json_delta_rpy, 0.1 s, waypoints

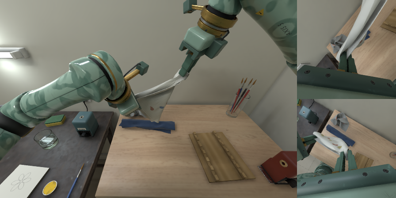R 511 -112 1179, 33 19 -92, 67 -74 9, 10. L 503 50 1062, 61 -20 -76, -75 -47 -47, 2. Base. Head 0 36. Camera 188 0 1308, 81 0 -59, 0 -100 0

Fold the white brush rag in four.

{"right": {"position": {"x": -5.0, "y": -0.6, "z": -15.3}, "rotation": {"roll": -6.7, "pitch": -1.5, "yaw": 9.8}, "grip": 0.06}, "left": {"position": {"x": -1.2, "y": 12.2, "z": 9.5}, "rotation": {"roll": 6.0, "pitch": 2.6, "yaw": -4.1}, "grip": 0.03}, "base": {"forward": 0.0, "left": -0.2, "turn_left": 0.0}, "head": {"pan": 0.0, "tilt": 1.0}}
